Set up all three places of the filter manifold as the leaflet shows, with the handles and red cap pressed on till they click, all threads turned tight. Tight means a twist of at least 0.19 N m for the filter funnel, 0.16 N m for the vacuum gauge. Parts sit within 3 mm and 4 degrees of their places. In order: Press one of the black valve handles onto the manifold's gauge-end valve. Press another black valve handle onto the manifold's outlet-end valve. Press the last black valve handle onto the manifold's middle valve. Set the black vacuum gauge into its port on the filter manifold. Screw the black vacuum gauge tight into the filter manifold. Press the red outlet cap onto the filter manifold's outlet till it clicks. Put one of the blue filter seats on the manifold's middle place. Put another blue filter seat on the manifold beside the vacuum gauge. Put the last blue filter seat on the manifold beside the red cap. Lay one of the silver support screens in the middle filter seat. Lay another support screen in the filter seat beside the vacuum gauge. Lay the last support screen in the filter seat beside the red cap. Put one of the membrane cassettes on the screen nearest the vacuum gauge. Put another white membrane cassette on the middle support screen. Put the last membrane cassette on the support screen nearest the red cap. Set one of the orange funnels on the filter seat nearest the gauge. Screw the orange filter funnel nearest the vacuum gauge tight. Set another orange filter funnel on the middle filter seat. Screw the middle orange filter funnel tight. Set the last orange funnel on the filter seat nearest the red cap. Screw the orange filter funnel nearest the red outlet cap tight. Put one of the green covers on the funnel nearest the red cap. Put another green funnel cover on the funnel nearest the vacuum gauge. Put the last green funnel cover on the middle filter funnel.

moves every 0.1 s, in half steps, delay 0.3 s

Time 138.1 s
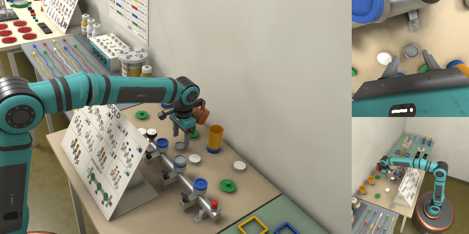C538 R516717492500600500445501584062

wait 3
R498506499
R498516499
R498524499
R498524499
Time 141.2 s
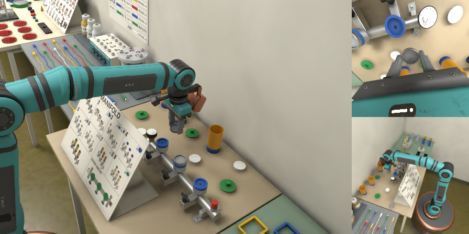C538 R508695484500600500446500584045

R484518485
hold
hold
hold
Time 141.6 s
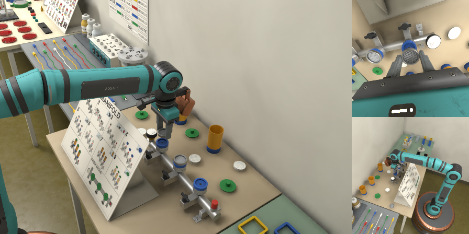C538 R498693473500600500446500584045

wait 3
R498504496
R496512495
R496520495
R497522498
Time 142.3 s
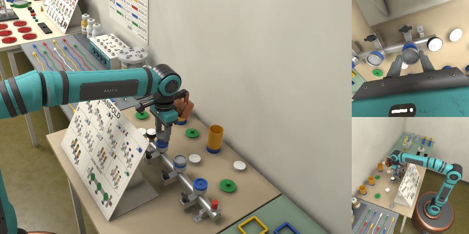C538 R498694472500600500446500584045

R498518499
R498514499
R498510499
R497508498
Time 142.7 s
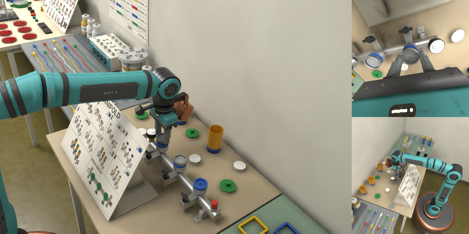C538 R498698472500600500446500584045

hold
R498500499500500500513
hold
R498498499
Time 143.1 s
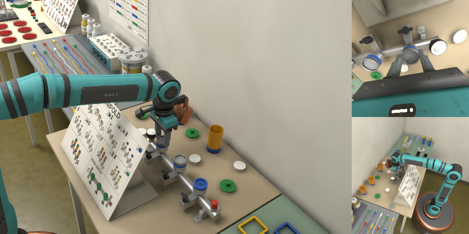C538 R498700472500600500446500584045

hold
hold
hold
R498486499
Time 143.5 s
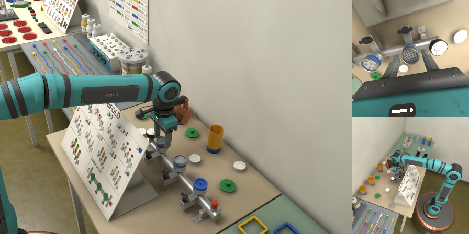C538 R498701472500600500446500584058

R496472502
R488452518501504498500
R476442541501512498500
R457446575502526497500
R440460602504540493500
